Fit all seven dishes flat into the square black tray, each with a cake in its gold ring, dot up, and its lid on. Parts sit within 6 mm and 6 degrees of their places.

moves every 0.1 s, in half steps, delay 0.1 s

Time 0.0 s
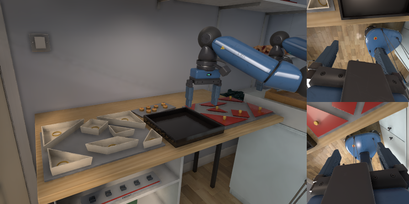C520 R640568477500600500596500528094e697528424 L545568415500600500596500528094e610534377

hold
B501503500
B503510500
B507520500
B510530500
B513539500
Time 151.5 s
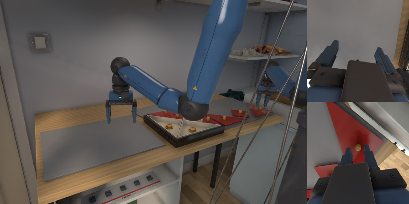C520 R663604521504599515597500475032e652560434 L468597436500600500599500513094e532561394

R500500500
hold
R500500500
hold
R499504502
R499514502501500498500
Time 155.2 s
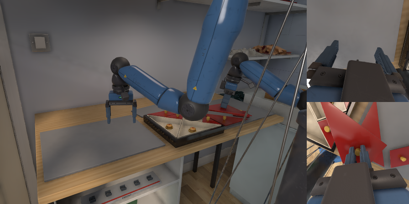C520 R589591476486599507534499594015e648562417 L468597435500600500599500513094e532561394

R395500434499438502500
R395500434499438502500
R398502434499440502500
R407508438499446502500
R417512447500452500500
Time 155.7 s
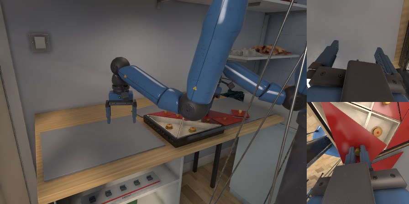C520 R558592456485599496472499596015e635561423 L468597435500600500599500513094e532561394

R441514462500466500500
R464518478499480502500
R484524491499490502500
R497526498
R501524498
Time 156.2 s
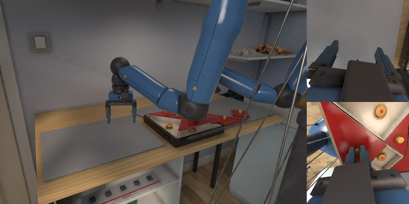C520 R547597449486599493450499587015e627559425 L468597435500600500599500513094e532561394

R500516500
R500508500
hold
hold
hold
R501504498
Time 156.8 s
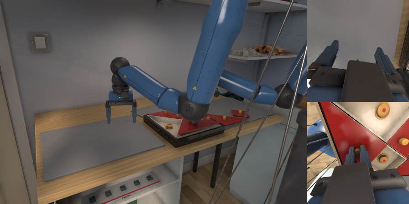C520 R547600449486599493451499587015e628559424 L468597435500600500599500513094e532561394

R501510498499500502500
R501512498
R500510500
R500506500
R500504500500498500511
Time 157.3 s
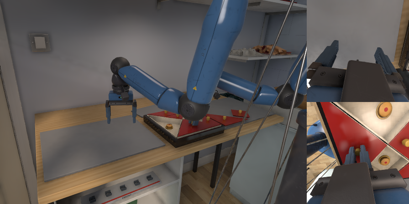C520 R547603448485599492451499587015e628559424 L468597435500600500599500513094e532561394

hold
hold
hold
hold
hold
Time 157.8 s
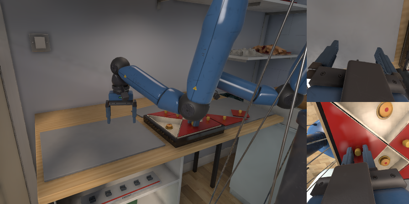C520 R547604448485599492450500587026e628559424 L468597435500600500599500513094e532561394

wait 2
R500478500
R502458501500502500500
R511464508498508499500
R526480518498514496506
R548488536498526496500
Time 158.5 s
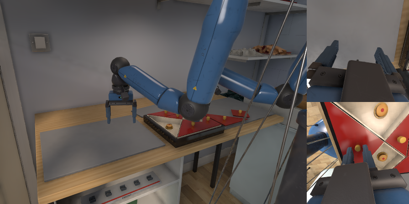C520 R548597449485599492452500588026e628559424 L468597435500600500599500513094e532561394

R571492552497540493500
R589498564497550491500
R599500571497554491500
R602500574497556491500
R602500574497558491500
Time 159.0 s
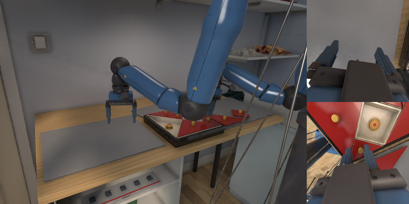C520 R568596464489599494489505599032e637561424 L468597435500600500599500513094e532561394

R602500574498558492500
R601500575500558490500
R601502575500558490500
R601502575501558491500
R603504576501558491500
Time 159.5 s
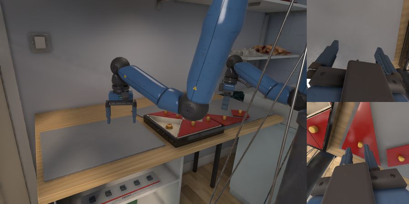C520 R596596484493600496543506590032e643562424 L468597435500600500599500513094e532561394

R601510575503556492500
R593526570503552492500
R583538560503546492500
R558536543503534495500
R535530527502520497500
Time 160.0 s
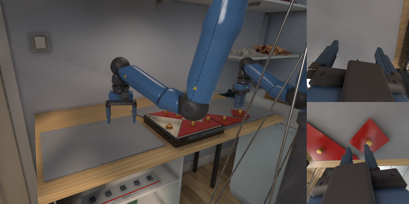C520 R622601503499600499581502558032e645561429 L468597435500600500599500513094e532561394

R516516511501510498500
R505504503
hold
hold
hold
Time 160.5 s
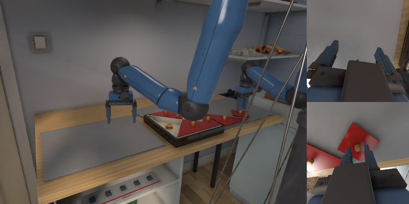C520 R627605506500600500587500550032e646561430 L468597435500600500599500513094e532561394

R500510500
R500520500498498499500
R498522499
R498518499500500500475
R500512500
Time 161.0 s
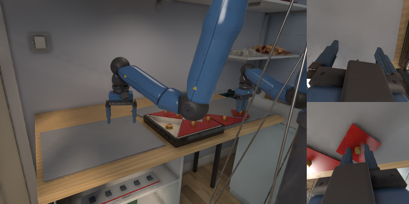C520 R626608506500600499586500551032e646561430 L468597435500600500599500513094e532561394

R500506500
R500502500
hold
hold
hold
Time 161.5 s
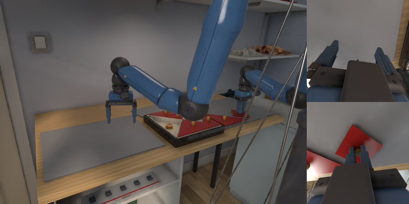C520 R626610506500600500586500550015e646561430 L468597435500600500599500513094e532561394

hold
hold
R500488500
R500474500
R500462500
R498456499
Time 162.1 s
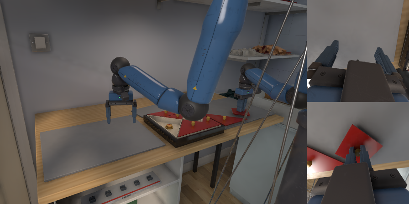C520 R626607506500600500586500550014e646561430 L468597435500600500599500513094e532561394

R489452495
R472452488
R446464477
R422478465
R403490457
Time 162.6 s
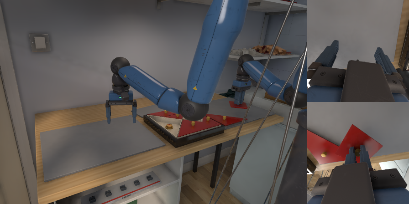C520 R617596502500600500586500550014e644561431 L468597435500600500599500513094e532561394

R392496452
R389498450
R389500450
R389502450
R388500451
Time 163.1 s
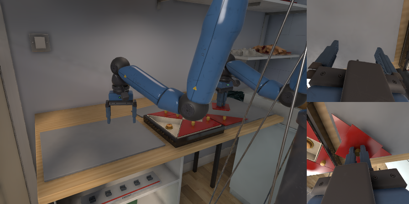C520 R588595489501600500586499550014e638560431 L468597435500600500599500513094e532561394

R386500450
R388500451
R397500455
R413502461
R439502472
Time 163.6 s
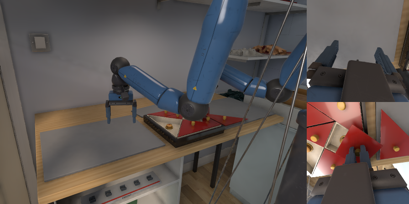C520 R558595476501600500586499550014e624557433 L468597435500600500599500513094e532561394

R463504484
R483516493
R494524498
R500524500
R500516500
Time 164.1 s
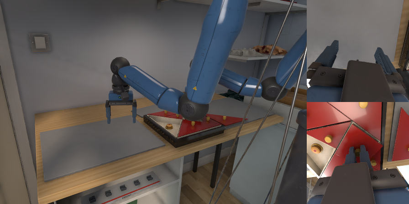C520 R551599473500600499586500550014e619555434 L468597435500600500599500513094e532561394

R500508500
R500502500
hold
hold
R502504501
R502510501
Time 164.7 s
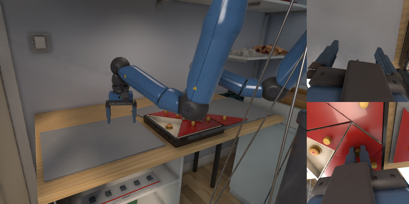C520 R551601473500600499586500550014e619555433 L468597435500600500599500513094e532561394

R500514500
R500512500
R500506500
R500502500500500500512
hold
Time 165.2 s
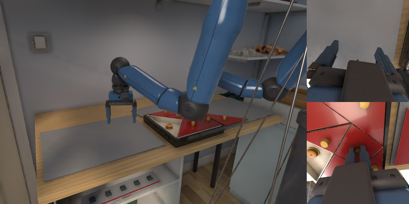C520 R551604473500600499586500550014e619555433 L468597435500600500599500513094e532561394

R501502498
hold
hold
hold
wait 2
R500478500
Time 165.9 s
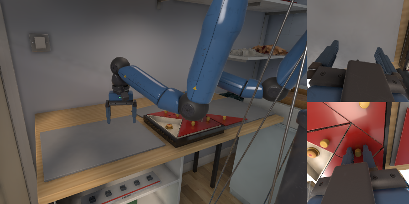C520 R551604473500600499586500550026e620555433 L468597435500600500599500513094e532561394

R502458501
R514462505502504501500
R533476508503510499505
R564486513507516500500
R592492518509522501500
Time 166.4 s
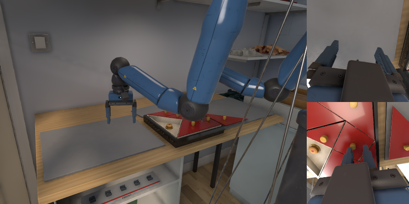C520 R556596474500600501589500546026e621556433 L468597435500600500599500513094e532561394

R612502522510528502500
R622510524512532504500
R618524523514530505500
R603536520512526504500
R573536514509518501500
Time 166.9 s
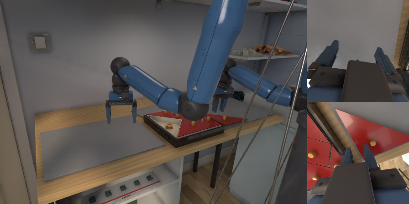C520 R584598480498599511597500523031e643562422 L468597435500600500599500513094e532561394

R543528508504512501500
R519516504503506499500
R506506502
hold
hold
R499508502
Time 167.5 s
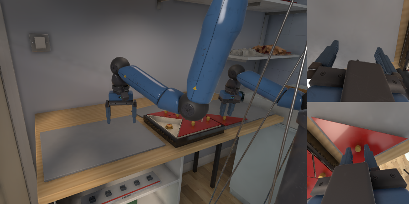C520 R595605482498599516599500513031e650562415 L468597435500600500599500513094e532561394

R497518501
R497520501
R500520500500500500475
R500514500
R500506500
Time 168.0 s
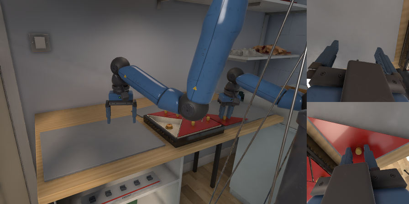C520 R595609482498599516599500513031e650562415 L468597435500600500599500513094e532561394

hold
R500500500
hold
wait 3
R500486500
R500472500
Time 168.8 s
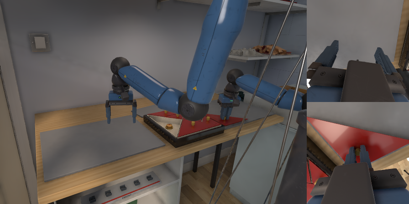C520 R595609482498599516599499513015e650562415 L468597435500600500599500513094e532561394

R500460500
R500452500
R500448500
R498448499500498500500
R491456496500490500500
